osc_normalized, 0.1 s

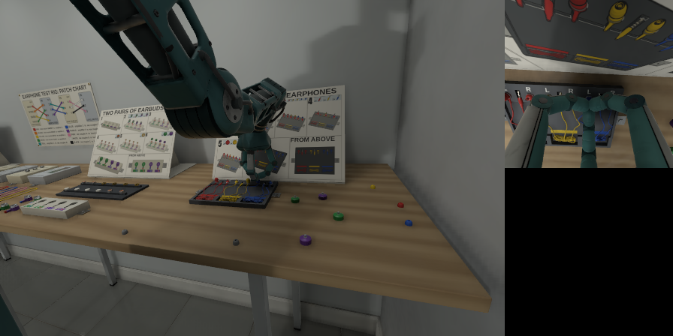R 339 436 25, 0 1 -100, 51 -86 0, 0, tips 0 -8 137, 8 4 137, -7 4 137. Base. Camera 195 -172 255, 20 93 -30, 97 -24 -10

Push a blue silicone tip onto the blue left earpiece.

[0.000, 0.000, -0.004, 0.000, 0.000, 0.000, 1.00, 0.000, 0.031, -0.027, -0.044, -0.025, -0.040, 0.044, -0.025, -0.040, 0.000, 0.000, 0.000]
